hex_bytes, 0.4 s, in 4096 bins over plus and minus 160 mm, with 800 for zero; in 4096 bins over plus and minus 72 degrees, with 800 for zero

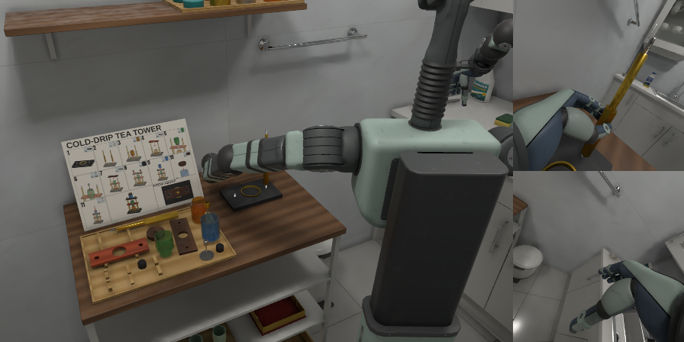R 610 451 1179, 0 100 0, 1 0 100, 81, tips 13 -10 103, 18 89 104, 3 90 105, -11 90 102. L 33 750 1292, 95 27 -16, -16 -1 -99, 14, tips 12 -27 104, 19 -53 106, 5 -55 105, -9 -37 47. Base. Camera 879, 0 52 85, 100 0 0

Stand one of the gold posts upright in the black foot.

8008008008008008000008008008008008008008008008008008008008007FB8097FD8057FDFE7800800800800800800800800800800800800800800800
